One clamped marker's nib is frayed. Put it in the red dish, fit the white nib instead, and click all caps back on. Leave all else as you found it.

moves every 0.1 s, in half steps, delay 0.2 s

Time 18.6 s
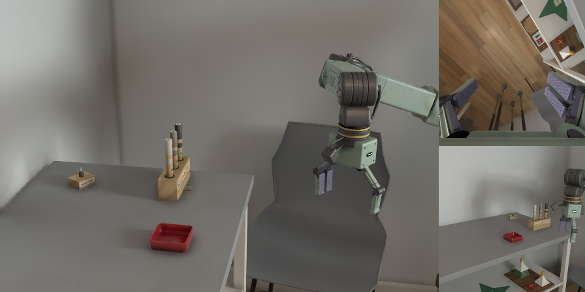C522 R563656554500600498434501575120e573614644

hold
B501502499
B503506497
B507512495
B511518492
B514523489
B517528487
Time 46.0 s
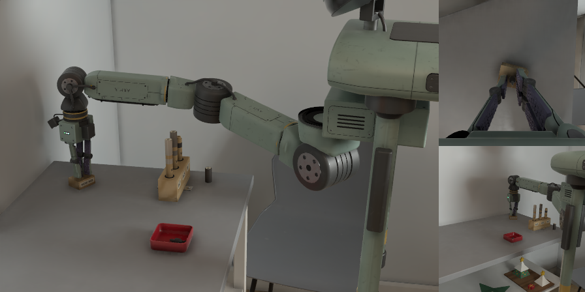C522 R402682652500600500541500591011e492630644

hold
hold
hold
hold
R500492500
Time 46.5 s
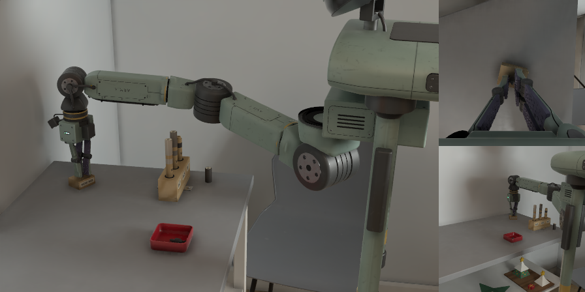C522 R402682652500600500541500591010e492630644

R500484500
R500472500
R502460500
R517440502
R536424505
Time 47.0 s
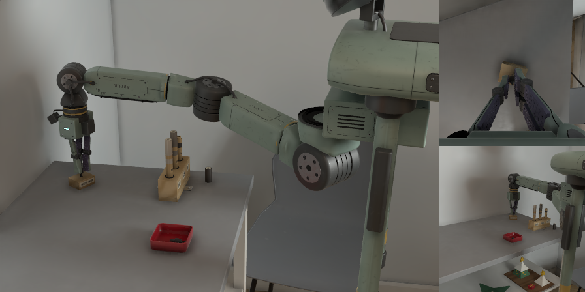C522 R403677652500600500541500591010e492628643

R559424510
R578436510
R586444510
R590444511
R588446510
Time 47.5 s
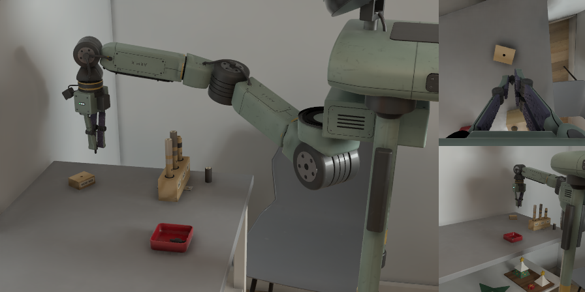C522 R418660654499600501541500591010e506618652

R588446512
R588446512e577482526
R588446512e574482521
R592452511
R595460512
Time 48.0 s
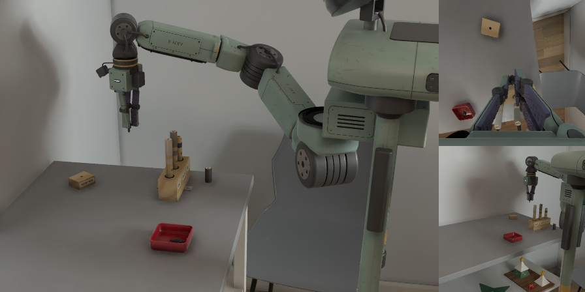C522 R440646657499600500541500591010e527612660

R599474511
R597492512
R582524511
R561550509
R534556505
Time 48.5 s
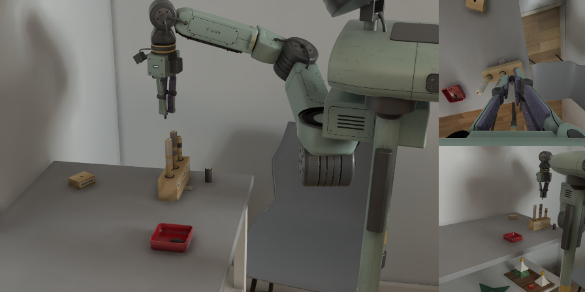C522 R464641660500600501541500591010e549611664

R513544501
R500524500
hold
hold
hold
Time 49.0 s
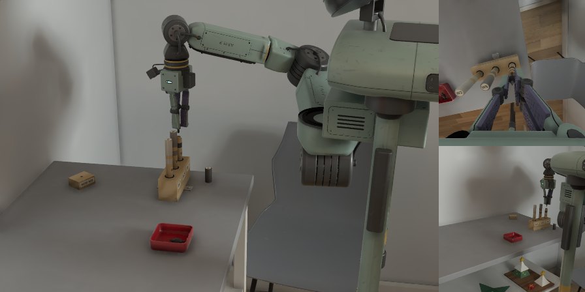C522 R468651661500600500541500591010e555615666

R500506500
R500514500
R500520500
R500518500
R502518500
R502518500
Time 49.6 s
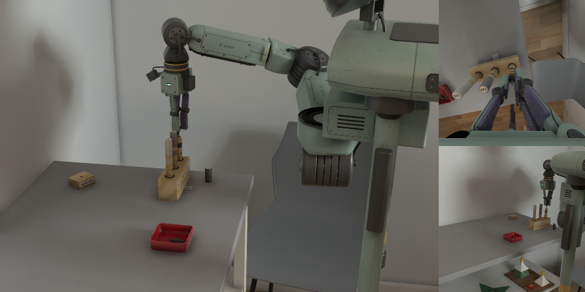C522 R468653661500600500541500591010e555617666

R500514500
hold
hold
R500510500
R500518500
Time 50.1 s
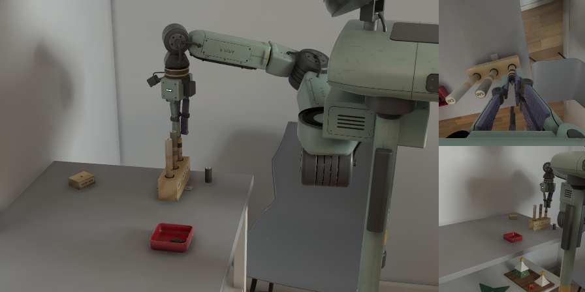C522 R469656661500600500541500591010e556618667

R500520500
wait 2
R500510500
R500504500
R500500500
R500496500
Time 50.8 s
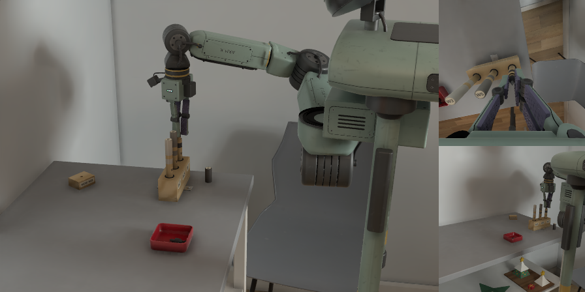C522 R469656661500600500541500591010e556618667

hold
hold
R500496500500500500518
hold
hold
hold
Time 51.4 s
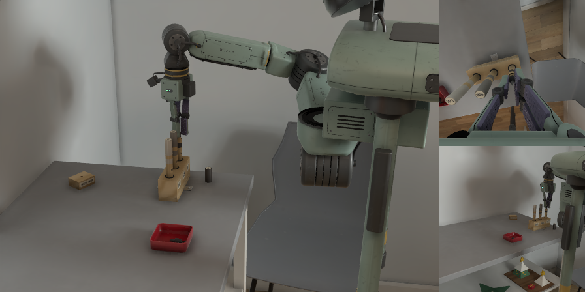C522 R468656661500600500541500591014e556618667

hold
hold
R500494500
R500482500
R502458500
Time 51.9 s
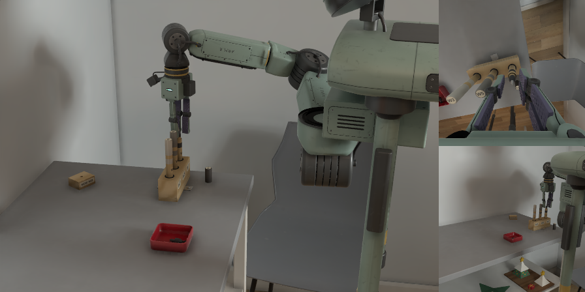C522 R468656661500600500541500591028e555618667

R508430498
R523428495504500507504
R547456492511500520500
R565492490515500530508
R569514489515500533500e626550495
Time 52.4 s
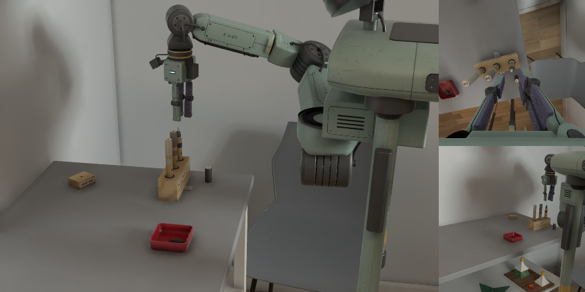C522 R473642660494600503541500591028e561612664

R561538489513500534500
R550562493513500534500
R536582496513500532500
R526592496513500530500
R516598497512500526504
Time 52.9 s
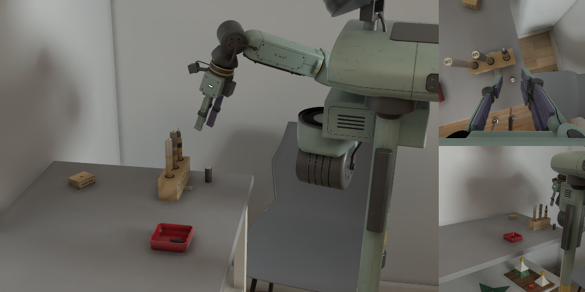C522 R487654658465592516541500591036e592631662

R508602498511500522500
R502580498508500517500
R500540498
hold
hold
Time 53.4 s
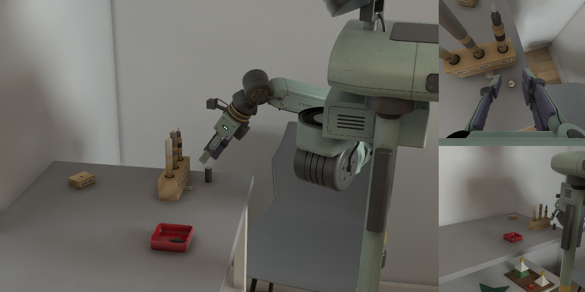C522 R489674657449583523541500591040e605652655

R500522500500500498494
R500542500
R500552498
R500544500500500500493
R500536500
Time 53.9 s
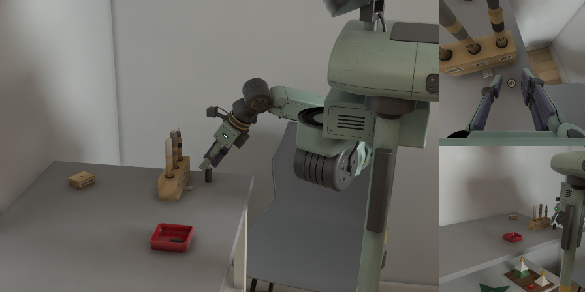C522 R489681657450584523541500591034e606656654

R500524500
R500510500
hold
R500500500
R500500500500500500470
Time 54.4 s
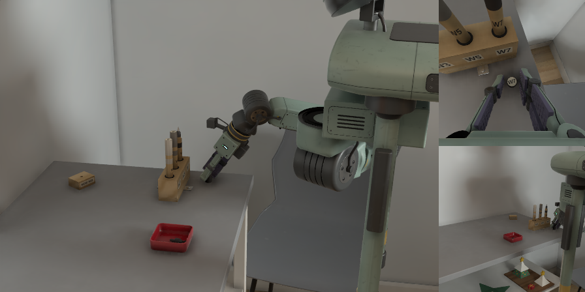C522 R489686657450584523541500591029e606659653

hold
hold
hold
hold
hold
hold
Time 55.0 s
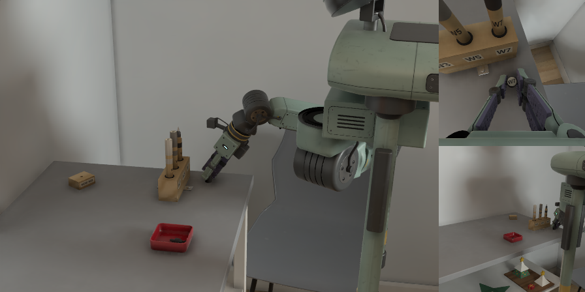C522 R489686657450584523541500591017e606659653

hold
hold
hold
R500482500
R500458500
R500430500
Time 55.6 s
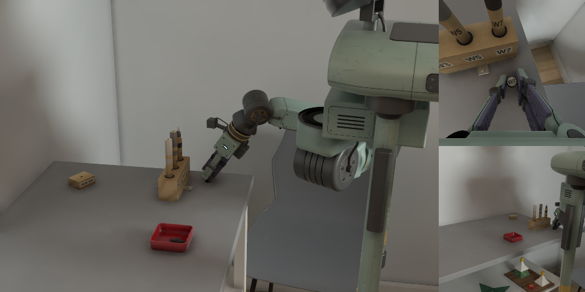C522 R489685657450584523541500591017e606658653

R500410500
R500402500
R500398500
R498400502
R494402501
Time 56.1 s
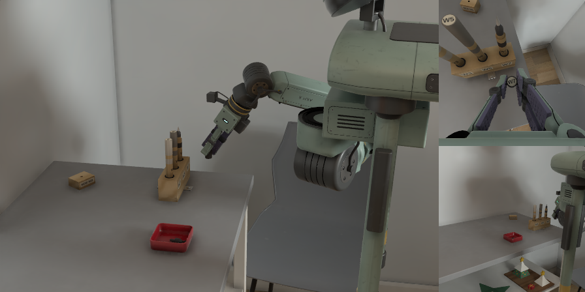C522 R489663657450584523541499591017e603645657

R475412506
R451426509
R425454514
R413486515500500500500
R421518515496500493500
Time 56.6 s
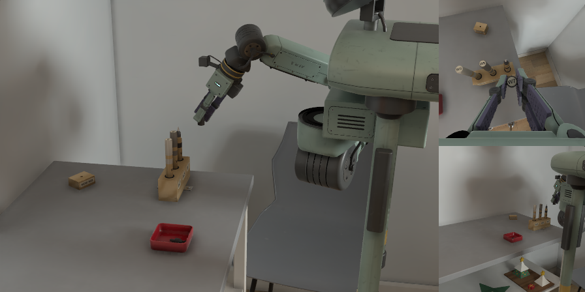C522 R481642658451584523541500591017e591629662

R447538511493500487500
R473532506496500489500
hold
R500502500
hold
